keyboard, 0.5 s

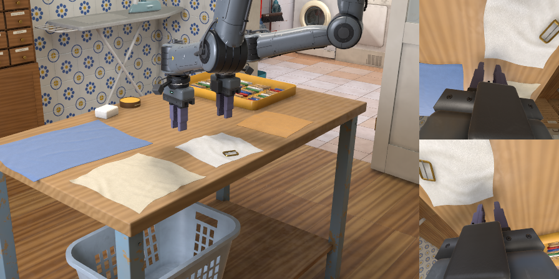R 54 568 1694, 0 100 0, -64 0 76, 24. L -87 567 1572, 0 100 0, 64 0 -76, 24. Base. Camera 644, 0 36 93, 100 -1 0

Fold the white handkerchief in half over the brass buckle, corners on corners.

R> d2 f50 L> a1 f50 s3
